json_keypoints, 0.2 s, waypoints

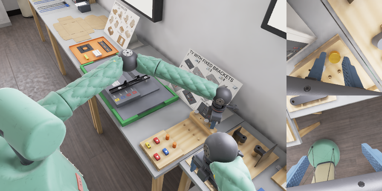R 519 -295 289, 0 0 -100, 0 -100 0, 110. L 881 -33 85, 0 0 -100, -77 -64 0, 34. Camera 161 -462 1019, 39 61 -69, 84 -54 0
{"right": {"points": [519.1, -295.4, 408.9, 518.9, -230.4, 288.9, 518.8, -360.4, 289.0]}, "left": {"points": [881.0, -33.4, 204.6, 860.2, -50.4, 84.5, 901.9, -15.5, 84.7]}}

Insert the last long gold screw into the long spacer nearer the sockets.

{"right": {"points": [519.2, -294.9, 408.9, 519.0, -230.1, 288.8, 519.0, -360.1, 289.0]}, "left": {"points": [881.4, -33.7, 190.8, 860.6, -50.7, 70.7, 902.3, -15.8, 70.9]}}
